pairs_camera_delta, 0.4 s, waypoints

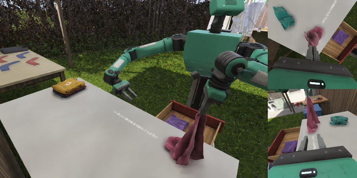R -9 49 819, 71 62 -33, -64 36 -68, 34. L 280 90 568, -18 83 53, 32 -46 83, 3. Base. Camera 1461, 3 -87 -49

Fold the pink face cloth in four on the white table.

R: position x=+0 y=+1 z=+1 | L: position x=-33 y=-66 z=-12 rotation rx=+1.0 ry=+4.0 rz=+5.5 grip=-1 | base forward=+0 left=+0 turn_left=+0.0
